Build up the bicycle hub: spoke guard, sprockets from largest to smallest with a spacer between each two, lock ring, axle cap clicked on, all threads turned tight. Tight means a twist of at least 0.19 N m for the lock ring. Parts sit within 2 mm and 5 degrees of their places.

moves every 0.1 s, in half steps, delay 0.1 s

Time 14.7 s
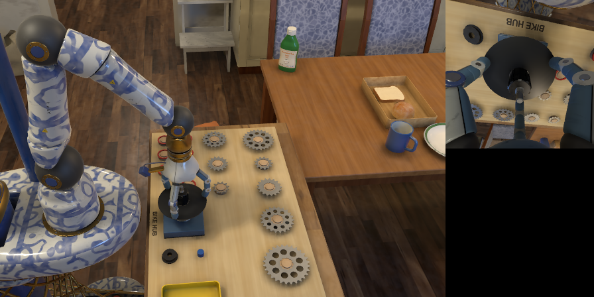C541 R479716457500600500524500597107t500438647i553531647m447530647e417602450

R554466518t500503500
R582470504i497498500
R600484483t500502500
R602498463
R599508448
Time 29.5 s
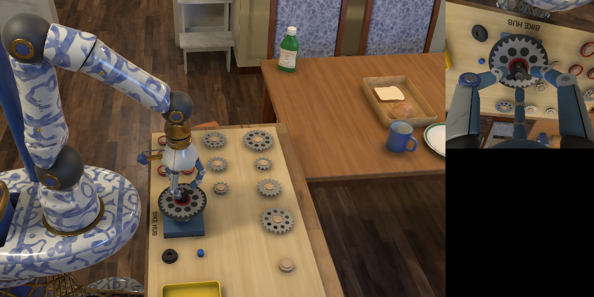C541 R479705457500600500524500597047t500468647i527516647m473516646e409601452

R533454577t500484500i515509500m485509500
R545476587i510506500m490506500
R555496591
R559508592
R559516590
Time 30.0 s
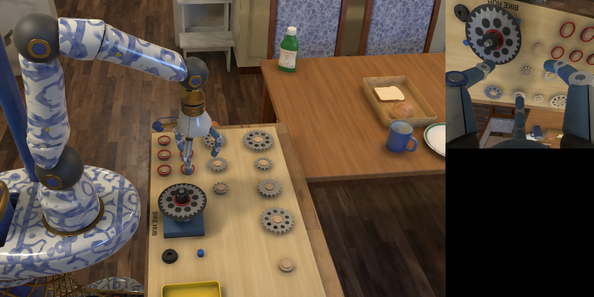C541 R488696477500600500524500597088t500447647i545526647m455526647e417602453

R562522588
R562528586500502498500
R562534584
R562536584
R563538582
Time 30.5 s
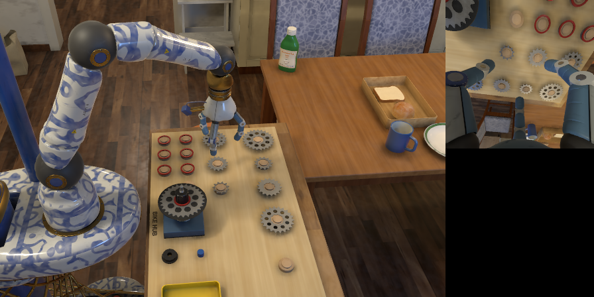C541 R504702500499600499525501597089t500447647i546526647m454526647e441609458

R561542580
R561544580
R561546578
R561550578
R559552578
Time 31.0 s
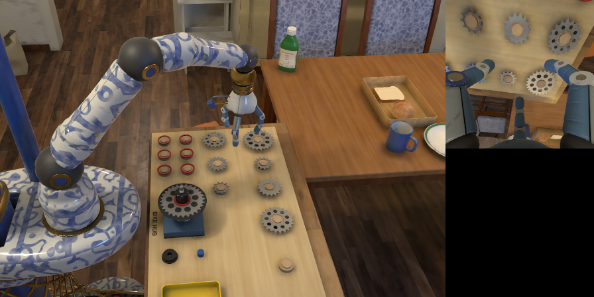C541 R519712522499600500525501597089t500447647i546526647m454526647e461624471

R558554573
R553554566
R547552557
R533544540
R520534524
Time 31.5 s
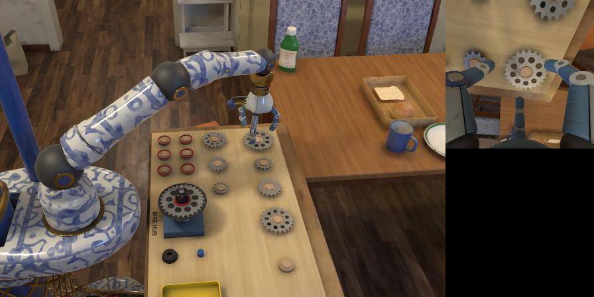C541 R533726540499600500525500597089t500447647i546526647m454526647e474649487

R510520510
hold
hold
hold
hold
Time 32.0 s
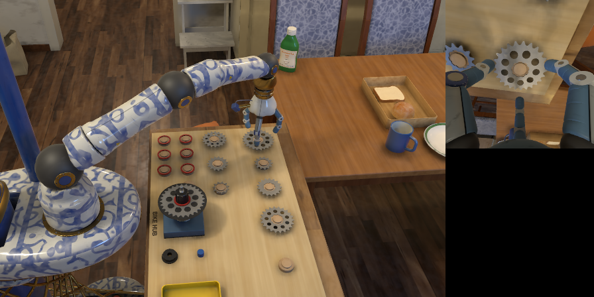C541 R536731543500600500525500597089t500447647i546526647m454526647e475656490

R498502498
R496520499
R494536501
R496530501
R498512500
